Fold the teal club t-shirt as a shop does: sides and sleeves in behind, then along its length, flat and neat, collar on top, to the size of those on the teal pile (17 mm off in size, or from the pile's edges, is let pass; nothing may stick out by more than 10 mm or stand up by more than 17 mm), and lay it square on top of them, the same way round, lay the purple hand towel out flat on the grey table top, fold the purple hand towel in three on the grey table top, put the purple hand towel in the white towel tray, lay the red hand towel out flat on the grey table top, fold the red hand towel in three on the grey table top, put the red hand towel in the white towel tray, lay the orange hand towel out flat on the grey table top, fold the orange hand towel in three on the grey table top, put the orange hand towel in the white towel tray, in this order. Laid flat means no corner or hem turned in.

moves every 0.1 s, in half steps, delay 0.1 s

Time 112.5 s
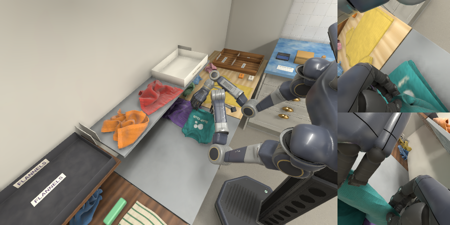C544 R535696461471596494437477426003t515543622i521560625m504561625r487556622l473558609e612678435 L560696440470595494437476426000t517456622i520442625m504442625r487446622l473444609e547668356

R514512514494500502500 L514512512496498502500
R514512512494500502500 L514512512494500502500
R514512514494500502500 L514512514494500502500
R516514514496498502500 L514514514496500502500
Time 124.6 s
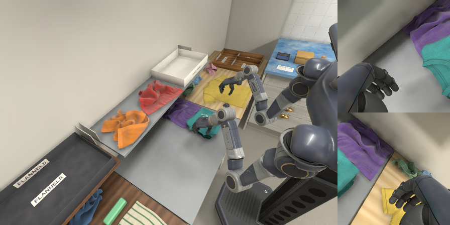C544 R590693493500600500417500555040t515519624i521574625m504575625r487575622l472577609e631689424 L535692409500600500584500445040t515481624i521426625m504426625r487425622l472424610e563687331

hold
L502500500
hold
hold
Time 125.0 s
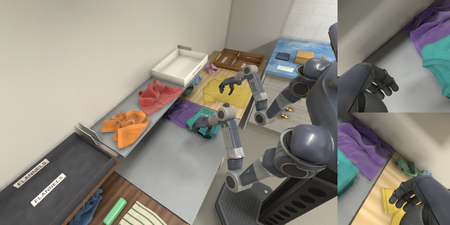C544 R590693493500600500417500555040t515519624i521574625m504575625r487575622l472577609e631689424 L535693409500600499584500445040t515481624i521426625m504426625r487425622l472424610e563687331

hold
R474500480502488500500 L508500506502514500500
R448500462504474500500 L516502514502530500500
R438500456504470500500 L520504516500534500500
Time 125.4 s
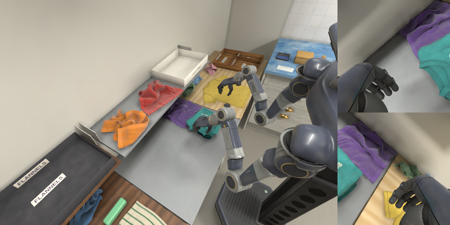C544 R584693489500600501412499547040t515519624i521574625m504575625r487575622l472577609e631689423 L537693411500600500577500436040t515481624i521426625m504426625r487425622l472424610e563687331

R440500458504472500500 L520504516500534500500
R442502462504472502500 L518504516500534500500
R444502462504470502500 L518506516500534500500
R446504462504470502500 L518506514502534500500
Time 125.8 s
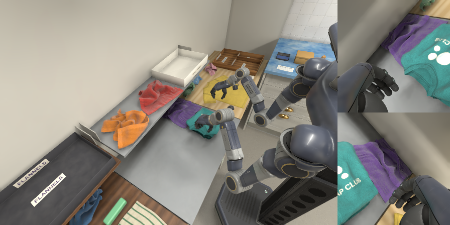C544 R571694481499600504403498526040t515519624i521574625m504575625r487575622l472577609e629689423 L541694415500600500558500418040t515481624i521426625m504426625r487425622l472424610e563687330

R448504464504472502500 L518508514502534500500
R450506464504472500500 L516510514500534500500
R452506466504472500500 L516508512500532500500
R454506468502472502500 L516508512500532500500
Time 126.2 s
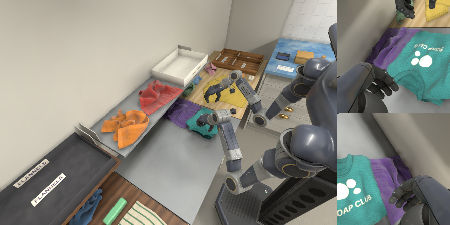C544 R559695473498600507400497504040t515519624i521574625m504575625r487575622l472577609e627688424 L544696419500600500535500406040t515481624i521426625m504426625r487425622l472424610e562687329

R456508470504472502500 L516510512500534500500
R458508470504470502500 L514510512500534500500
R460508472504470502500 L514512512500534500500
R462508474504472502500 L514512512502534500500
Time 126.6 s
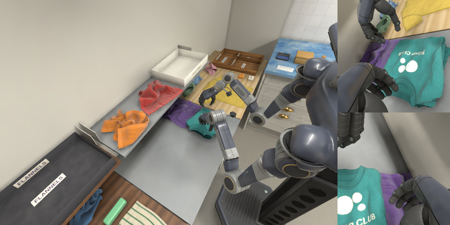C544 R549697467495600508402496482040t515519624i521574625m504575625r487575622l472577609e624686426 L547699422499600499510499400040t515481624i521426625m504426625r487425622l472424610e559686330

R464510474504472500500 L514512510502532498500
R466512474504472500500 L512512508500532498500
R468510476504472502500 L512512510500534500500
R470510480504472502500e476488506 L512512510500534500500
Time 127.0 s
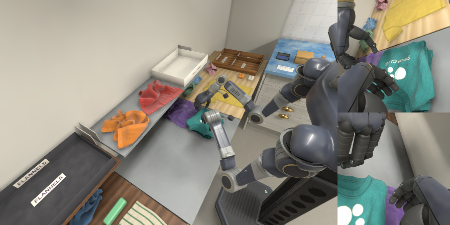C544 R541700462493599510408497461040t515519624i521574625m504575625r487575622l472577609e620685428 L550702425500600500484500401040t515481624i521426625m504426625r487425622l472424610e556684332

R472512482504470500500 L512514508500534500500
R474512480502470500500 L510514508500534500500
R476512482504472502500 L510514508500532500500
R478512484504472502500 L510514508502532500500e476484514
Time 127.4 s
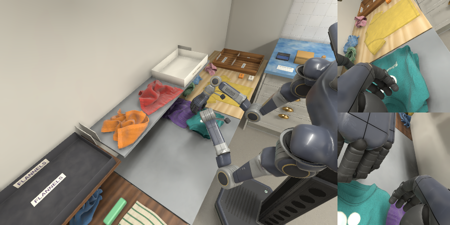C544 R535703458490599511419498441040t515519624i521574625m504575625r487575622l472577609e616682430 L552705427500600499459500409040t515481624i521426625m504426625r487425622l472424610e552681334

R480514486504472502500 L510514506502534500500
R482514488504472502500 L508514504500534500500
R484514490504474500500 L508514506500532500500
R486514490502484500500 L508516506500518500500
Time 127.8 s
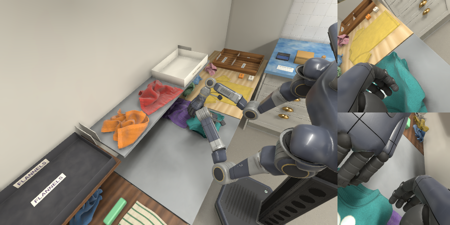C544 R530706456487598511434500425040t515519624i521574625m504575625r487575622l472577609e612679432 L553709429500600500437500422040t515481624i521426625m504426625r487425622l472424610e548678338

R486518490 L510518504500506500500
R486520492 L508520504
R488524492 L508522504
R490526492 L508524504
